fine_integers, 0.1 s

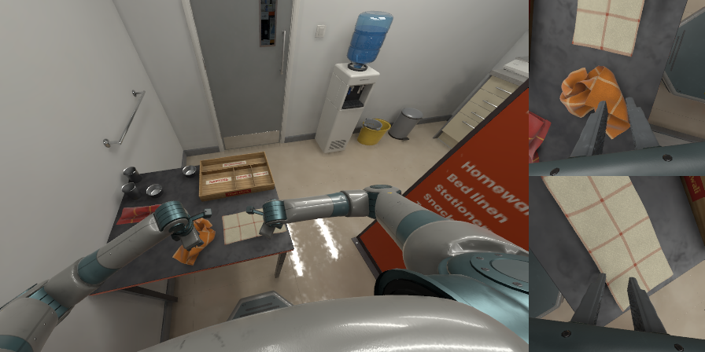R 451 -107 878, 26 -1 -97, 77 -59 22, 36. L 434 189 932, 13 1 -99, -92 -37 -13, 31. Base. Head -12 50. Camera 130 -16 1633, 62 -13 -77, -21 -98 0
45095,-10677,87772,26729,13451,3423,3609,43391,18933,93192,-25292,17110,-1580,3084,0,0,0,-2088,8767

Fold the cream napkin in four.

46212,-9383,87668,28198,11100,2814,3609,44123,20710,94035,-26379,16386,-624,3084,6,8,-4,-2088,8767
